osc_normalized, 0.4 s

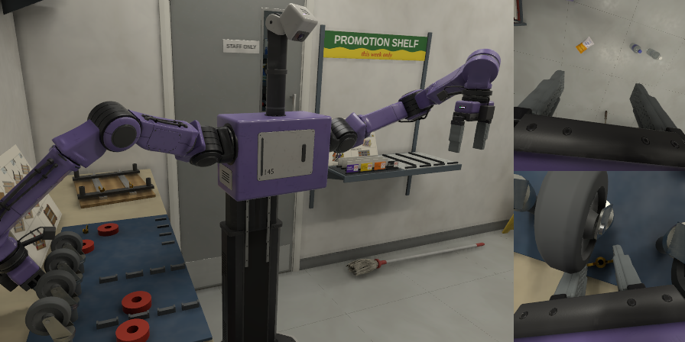R 180 -664 34, -18 44 -88, 93 37 0, 38. L 437 392 357, 0 0 -100, 0 100 0, 94. Base. Camera 1048 -556 550, -86 43 -27, 44 90 2

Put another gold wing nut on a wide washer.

[0.043, -0.113, 0.223, 0.001, 0.001, 0.127, 0.39, 0.000, 0.000, 0.000, 0.000, 0.000, 0.000, -1.00, 0.000, 0.000, 0.000]
